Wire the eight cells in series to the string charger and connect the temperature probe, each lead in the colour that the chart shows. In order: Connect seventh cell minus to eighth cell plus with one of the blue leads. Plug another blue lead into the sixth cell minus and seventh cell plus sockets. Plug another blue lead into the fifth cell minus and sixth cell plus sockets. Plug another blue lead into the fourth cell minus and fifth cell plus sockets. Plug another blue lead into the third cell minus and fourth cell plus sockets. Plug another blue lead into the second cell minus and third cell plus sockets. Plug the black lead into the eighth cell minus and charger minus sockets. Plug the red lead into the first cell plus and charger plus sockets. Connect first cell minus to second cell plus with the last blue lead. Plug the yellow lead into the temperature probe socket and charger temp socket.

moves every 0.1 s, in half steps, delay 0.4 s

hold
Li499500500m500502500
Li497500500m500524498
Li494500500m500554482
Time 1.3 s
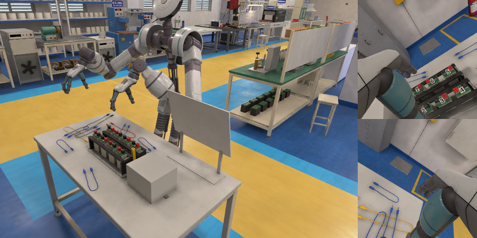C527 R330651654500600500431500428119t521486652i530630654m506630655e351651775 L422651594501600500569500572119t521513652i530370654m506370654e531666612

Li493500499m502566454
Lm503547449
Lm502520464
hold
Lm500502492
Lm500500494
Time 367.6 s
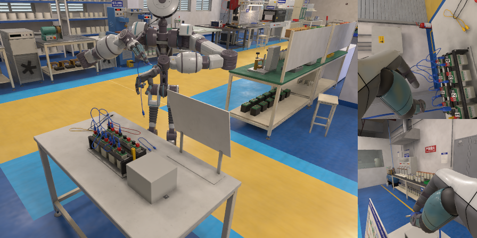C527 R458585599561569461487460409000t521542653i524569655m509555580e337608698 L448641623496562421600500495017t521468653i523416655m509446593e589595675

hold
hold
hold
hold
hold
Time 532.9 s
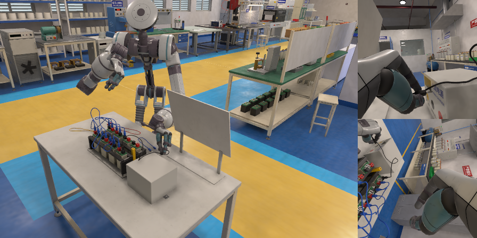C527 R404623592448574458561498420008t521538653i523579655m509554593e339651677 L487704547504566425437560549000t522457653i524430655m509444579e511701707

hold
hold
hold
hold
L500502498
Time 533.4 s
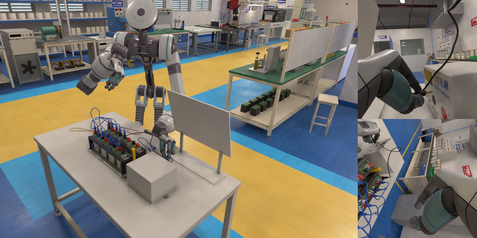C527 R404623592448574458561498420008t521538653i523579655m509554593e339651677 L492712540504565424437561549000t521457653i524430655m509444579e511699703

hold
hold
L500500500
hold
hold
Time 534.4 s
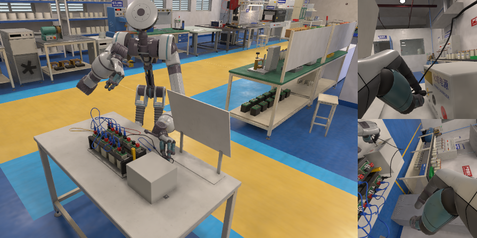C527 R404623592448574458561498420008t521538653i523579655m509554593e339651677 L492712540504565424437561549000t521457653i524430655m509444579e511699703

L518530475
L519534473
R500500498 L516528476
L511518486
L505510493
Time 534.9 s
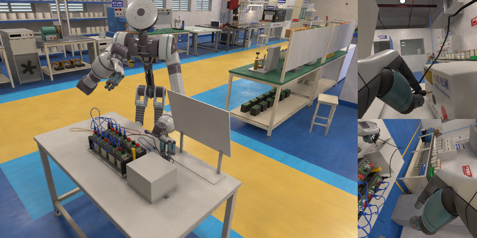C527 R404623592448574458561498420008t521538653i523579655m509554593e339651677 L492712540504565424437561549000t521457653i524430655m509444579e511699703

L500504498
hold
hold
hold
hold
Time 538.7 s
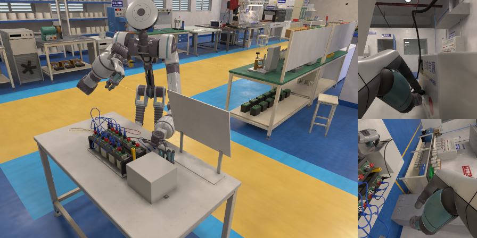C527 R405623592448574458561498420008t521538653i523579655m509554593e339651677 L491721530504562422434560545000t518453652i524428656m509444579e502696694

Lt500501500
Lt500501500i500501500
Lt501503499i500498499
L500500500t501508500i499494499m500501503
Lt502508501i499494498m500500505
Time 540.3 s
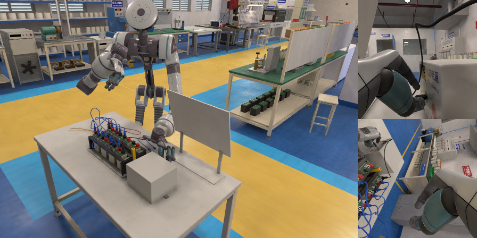C527 R404623592448574458561498420008t521538653i523579655m509554593e339651677 L490716533504563422434560545009t521463653i523421655m509446592e505697697

L464440581
L457438586e508524550
L451440585e501520545
L444446582e490520539
L438450579e478518535
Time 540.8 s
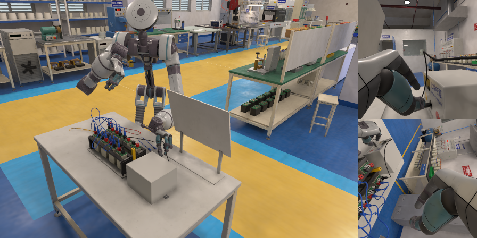C527 R404623592448574458561498420008t521538653i523579655m509554593e339651677 L485703548503563422435560546008t521462654i523421655m509446593e508702707

L443450576e477516531
L454438571e478512523
L473432566e489508516
L491426557e496504510
L501438541e502500502
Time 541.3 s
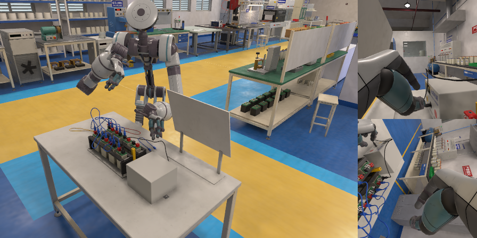C527 R404623592448574458561498420008t521538653i523579655m509554593e339651677 L472688569503563422435560546008t522462654i523421655m509446593e507708719

L502462525
L502484511
hold
hold
hold
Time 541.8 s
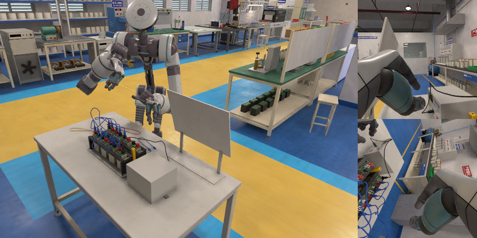C527 R404623592448574458561498420008t521538653i523579655m509554593e339651677 L467672583503563422435560546008t522462654i523421655m509446593e504710723

Re494492499
Re474472498
Re454450496
R498500500e446438497
Re446434497
Re449432500
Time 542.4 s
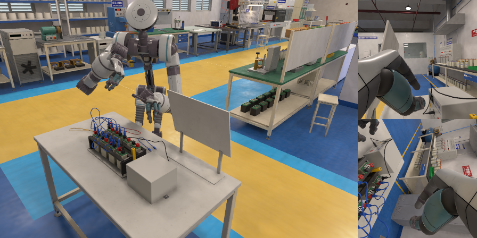C527 R404623592448574458561498420008t521538653i523579655m509554593e339650677 L467670585504563422435560546008t522462654i523421655m509446593e504710723

Re453430500 L500500500
R500498500e457428501
Re461428504
Re465426504
Re469426505
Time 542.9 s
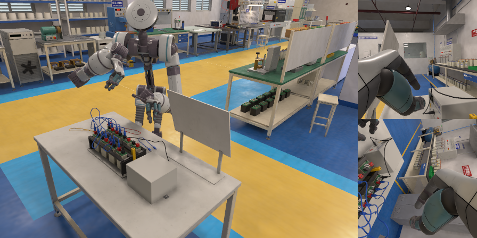C527 R404623592447574458560498420008t521538653i523579655m509554593e326635676 L467670585504563422435560546008t522462654i523421655m509446593e504710723

Re479450505
L500500500
hold
R500502500
hold
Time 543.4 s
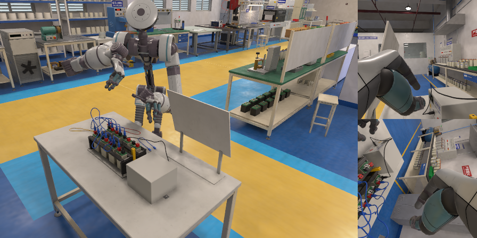C527 R404623592447574458560498420008t521538653i523579655m509554593e316616677 L467670585504563422435560546008t522462654i523421655m509446593e504710723

hold
B497498500
B489491500
B479482499
B471475499
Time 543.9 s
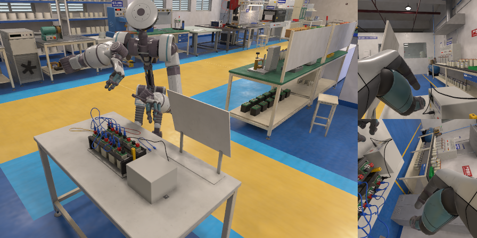C527 R404623592448574458560498420008t521538653i523579655m509554593e315613677 L467670585504563422435560546008t522462654i523421655m509446593e504710723

B467472498
B469473498
B476479499
B487488500
hold
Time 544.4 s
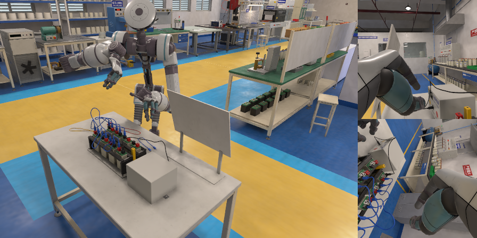C527 R398623602448574459560498420008t521538653i523579655m509554593e310613685 L461670594503563422435560546008t522462654i523421655m509446593e499710731

hold
hold
hold
hold
hold
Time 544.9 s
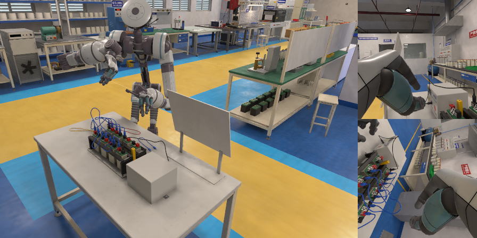C527 R390623612448574458560497420008t521538653i523579655m509554593e302613698 L453670605503563422435560546008t522462654i523421655m509446593e491710743

hold
hold
hold
hold
R499506508502496500500t500499500i500501500
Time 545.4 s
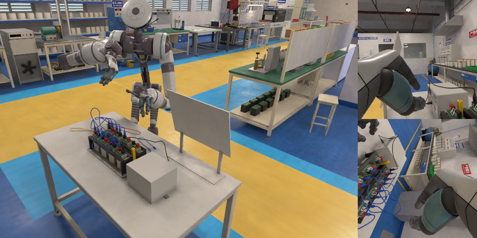C527 R391623612448574458560498420008t521538653i523579655m509554593e302613697 L453670604503563422435560546008t522462654i523421655m509446593e492710742

R498516514504490501500
R496530526510480500500
R496542536512472500500
R495550544514466500500
R494554546516464501500
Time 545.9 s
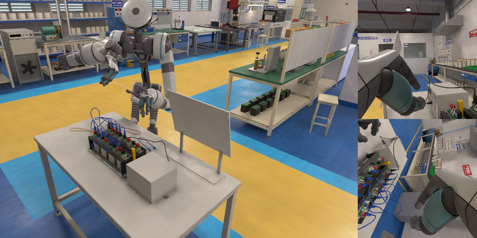C527 R391624613448575458562499421009t521537653i523579655m509554593e302613697 L454670604503563422435560546008t522462654i523421655m509446593e491710742

R492552545518462499500
R494554546518462499500
R495556544518464499500
R495556544518464499500e468512535
R494556546518464499500e470508534
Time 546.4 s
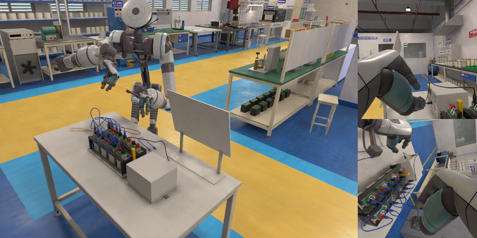C527 R390636622459579454581507441010t521537653i523580655m509554593e292619706 L453670604503563422435560546008t522462654i523421655m509446593e492710742

R494554546518462501500
R494556546520462501500
R495556544520464499500
R495556542518464499500
R495556542518462499500
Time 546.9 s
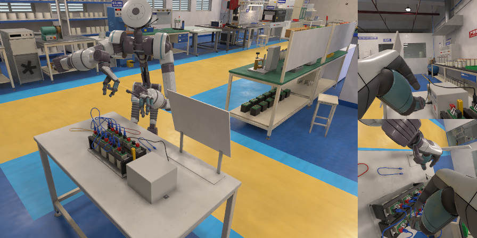C527 R389650634474586456595515472010t521537653i523580655m509554593e283623715 L454670604503563422435560546008t522462654i523421655m509446593e492710742

R495554544518462501500
R495556544518464501500
R497556542518464501500
R497556542520464501500
R497556542520464501500
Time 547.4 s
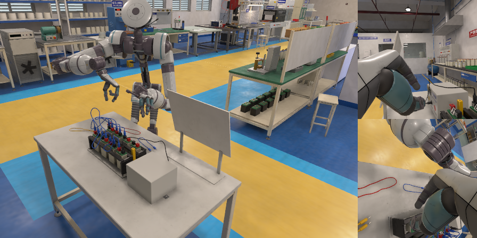C527 R388665646487592463598517508010t521537653i523580655m509554593e279628722 L454670604503563422435560546008t522462654i523421655m509446593e492710742

R497556542518462501500
R497556542518462501500e513518494
R497556542518464501500e513516492
R497556542518464503500
R497558542518464503500
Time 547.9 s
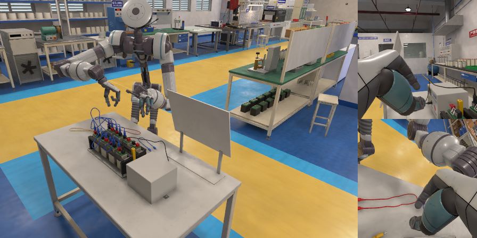C527 R388680658496597476590514541010t521537653i523580655m509554593e279633724 L454670604503563422435560546008t522462654i523421655m509446593e491710742

R497554542518464501500
R497556542518464501500
R500558538516466503500
R499562530514472502500
R499566520510482502500e521522493
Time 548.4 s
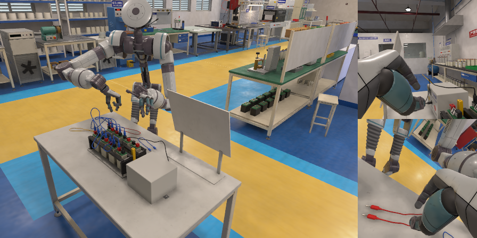C527 R387694670502599490571506570010t521537653i523580655m509554593e283639722 L454670604503563422435560546008t522462654i523421655m509446593e491710742

R500566512506490501500e514520498
R499550504
R500534502
R500514500
hold
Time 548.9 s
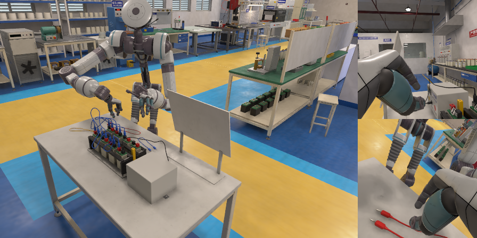C527 R387709678502600502553497585010t521537653i523580655m509554593e289646720 L454670604503563422435560546008t522462654i523421655m509446593e491710742

hold
R493504505
R482510511
R468516521500498500500
R459522528
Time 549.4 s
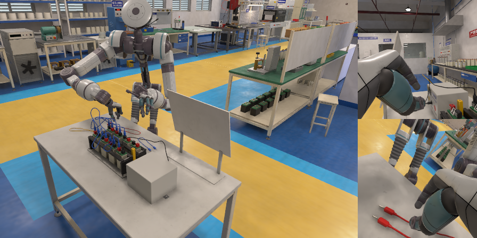C527 R387717679502600503551497586010t521537653i523580655m509554593e291649720 L454670604503563422435560546008t522462654i523421655m509446593e491710742

R461524528
R470526523500498500500
R483524515
R492522509
R497518504
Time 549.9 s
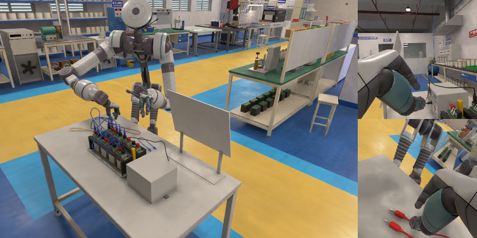C527 R381720682502600503550497586010t521537653i523580655m509554593e286649725 L454670604503563422435560546008t522462654i523421655m509446593e492710742

R500518502
R500514502
R500508500
hold
hold
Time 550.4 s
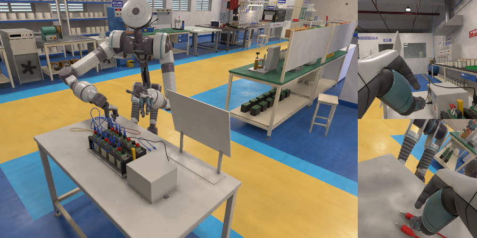C527 R376726686502600503550497587010t521537653i523580655m509554593e284651730 L454670604503563422435560546008t522462654i523421655m509446593e492710742

R498500498
R497500495
R497500493
R497500493
R497500495
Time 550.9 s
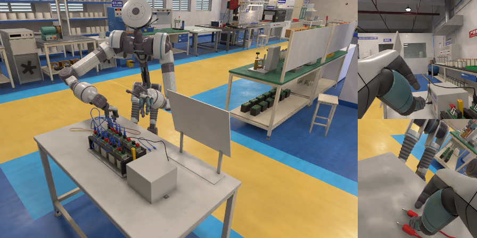C527 R376728686502600503550497587010t521537653i523580655m509554593e284652730 L454670604503563422435560546008t522462654i523421655m509446593e491710742

R498500498
R502502502e499494496
R503506505
R502506502
R500508502
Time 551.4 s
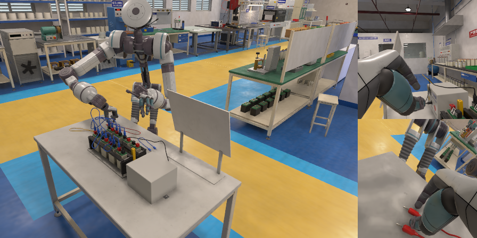C527 R376728685502600503550497587010t521537653i523580655m509554593e284652729 L454670604503563422435560546008t522462654i523421655m509446593e491710742

R500510502
hold
hold
Rt500504500i500497500
Rt500505500i500496500
Rt500505500i501496500
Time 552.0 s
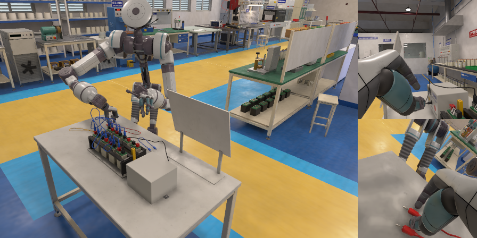C527 R376728685502600502550497587010t521537653i523580655m509554593e284651729 L454670604503563422435560546008t522462654i523421655m509446593e491710742

Rt500506500i501495500
Rt500507499i501496500
Rt500508499i500496500
Rt500508499i500496500
Ri500495500
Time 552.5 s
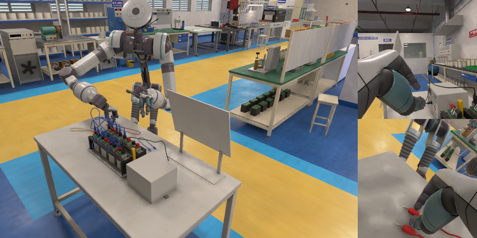C527 R376728685501600502550498587006t522538654i524576655m509554593e284651729 L454670604503563422435560546008t522462654i523421655m509446593e491710742

Rt500505499i500497499
Rt500509497i501493497m500500497
Rt501514495i502489495m500499496
Rt501515495i502489496
Rm500500496
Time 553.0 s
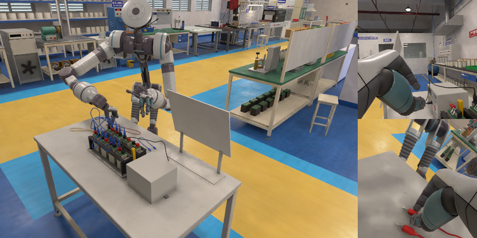C527 R376728685501600502550498587001t521542654i524571656m509554593e284651729 L454670604503563422435560546008t522462654i523421655m509446593e491710742

Ri502489497m500500496
Rt502514496m500500496
Ri502488496m500500496
hold
R502506502m500500496 L500500500500500498500t500503500i500497500
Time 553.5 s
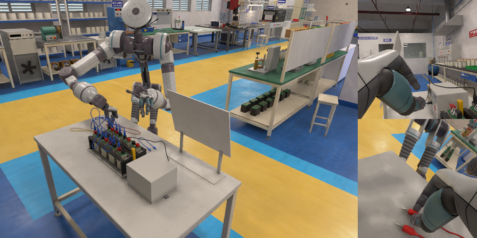C527 R376728685501600502550498587000t521543653i525570654m509554587e284651729 L454670604503563422435560546008t522462654i523421655m509446593e491710742

R502502502 L498500502501502496500t500506500i499494500
R502492502m500501497 L495498505504506490500
R500480502 L493498507507510485500
R500458500 L492496511507512481500i500499500
R502438498 L492496513508514479500
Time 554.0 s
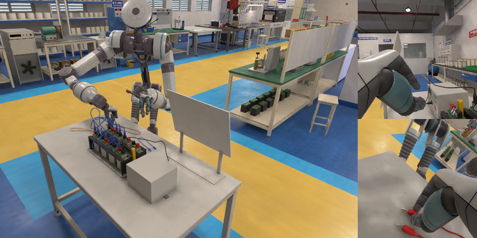C527 R376728685501600502550498587000t521543653i525570655m509554582e284651729 L454670604504563422435561546011t521464654i523420655m509446593e492710742

R505416495498502500500 L492496513508514477500
R507400495496506501500e483458491 L490496513508516477500
R509388495494510501500e481450493 L490496513508516479500
R509384495492512499500e478450496 L492496513508514479500
R509386495492514499500e480454499 L492496513508514479500
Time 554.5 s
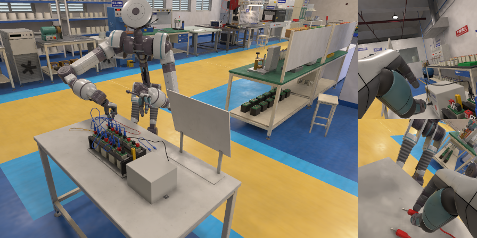C527 R376718685502600502550497587000t521543653i525570655m509555579e283648729 L452669607507566425450567555017t521468654i523416655m509446593e498708741

R509388495492514499500e482456497 L488496512508516477500
R507384493490514498500t503514496m500501499e484452497 L490494511508514477500
R507386493490514498500e487452496 L490498513510514477500
R509386495490514498500e489452494 L490496513510514479500
R509388495492514499500e491450490 L492494513508516479500
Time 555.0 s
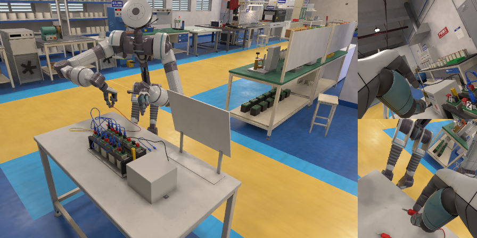C527 R379688684501600495558504581000t521543653i525570655m509555579e278637728 L449669610511569429472571565017t521468654i523416655m509446593e508705739

R509386495492514499500 L490496513508516479500
R509386493490514500500 L490498513508514477500
R509386493490514500500 L490496511508514477500e532472477
R507386495490514498500t504513496 L490496511510514479500e534470477
R507386495490514498500 L492496513510514479500
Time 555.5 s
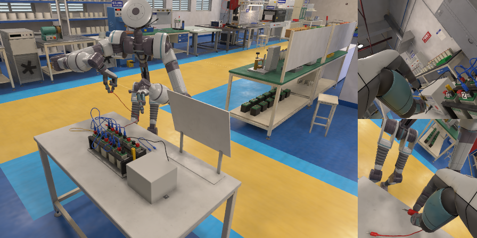C527 R381658682501599485568510572000t521544653i525570655m509556579e274623726 L447667613517571432496569572017t521468654i523416655m509446593e517699735

R509386495490514498500e504440487 L489496514510514477500
R509388493490514498500e509436483 L490498513508516477500
R509386493490514500500e509434483 L490498513508516479500
R511390494490514500500e513438482 L492498513510514479500
R514388490490514500500e517436481 L490494513510514479500
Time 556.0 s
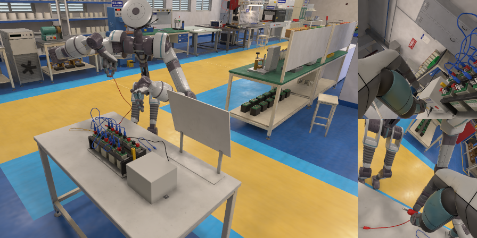C527 R383627680499597476577517562000t521543653i525570655m509556579e274610723 L445666617523572435519562576017t521468654i523416655m509446593e525692730

R524400480490516498500e527440474 L490494513508514477500
R542420466490514498500e539448462 L490500513510514477500
R559438449488514500500e555450450 L490498511510514479500
R574450435488514500500e564452446 L492498511510514479500
R582456431488514500500e570456445 L492496511508514479500
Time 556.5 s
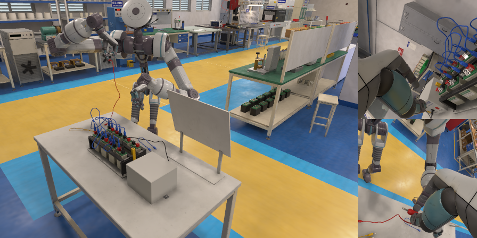C527 R386598677495594467584521549000t522543653i525570655m509556579e277593718 L442665620529571436540551576017t521468654i523416655m509446593e531686724

R584460431488514500500e574456447 L490498513508516477500
R582458431486514498500e575454454 L489494514510516477500
R582458431486514498500 L491496515510514479500
R582458431486514498500 L490496513510514479500
R583460429486514500500 L490498513508514479500
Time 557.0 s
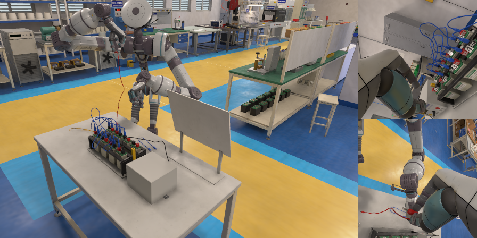C527 R403583663490591460590525536000t522543653i525570655m509556579e292579705 L440665623536569437559535573017t521468654i523416655m509446593e534679718

R583460427486514500500e582452471 L490498513508514477500
R585458429486514498500 L492498513510514477500
R582458431486514498500 L494498509510514479500
R582460431486514498500 L500502500507512483500
R580460430486514500500e592458485 L511508484506508489500
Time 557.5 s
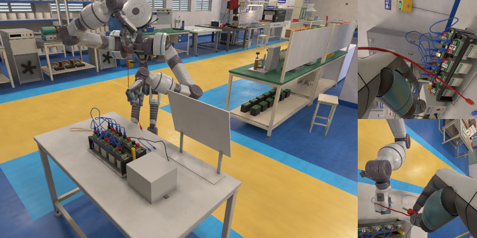C527 R424571644485587453594528521000t522543653i525570655m509556579e313568694 L438663627542565437573517566017t521468654i523416655m509446593e535673712

R578462432486512500500e588456492 L524514465503504494500
R566468444488510500500 L529514462
R545482461492508499500 L523514471
R522488477494504499500 L511506482
R504494490
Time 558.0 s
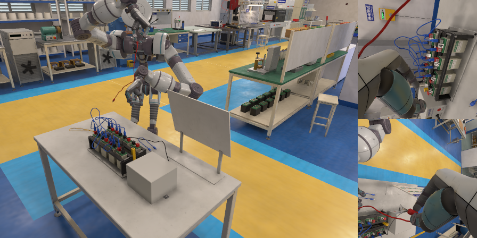C527 R443561628479583448596528508000t522543653i525570655m509556579e338556688 L437664627546562436581501559017t521468654i523416655m509446593e536668707

hold
hold
R502502500498500500500
hold
hold
